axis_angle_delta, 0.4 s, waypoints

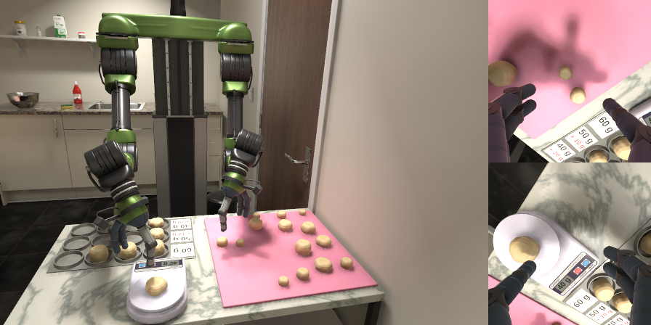R 689 -135 108, -1 0 -100, -71 -71 0, 88, tips 0 -53 146, 12 52 147, -12 52 147. L 547 137 100, 0 0 -100, 72 -69 0, 88, tips 0 53 146, 12 -52 147, -12 -52 147. Base. Camera 1361 -34 563, -92 22 -32, 22 97 4

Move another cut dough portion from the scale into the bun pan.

right position: 5.7 4.8 -0.2; rotation: 0.19 -0.98 0.10 0.4; gripper: 8.9; thumb: 0.0 0.0 0.0; index: 0.0 0.0 0.0; middle: 0.0 0.0 0.0
left position: -8.5 9.1 -1.9; rotation: -0.07 0.14 -0.99 0.9; gripper: 8.8; thumb: 0.0 0.0 0.0; index: 0.0 0.0 0.0; middle: 0.0 0.0 0.0
base: 0.0 0.0 0.0
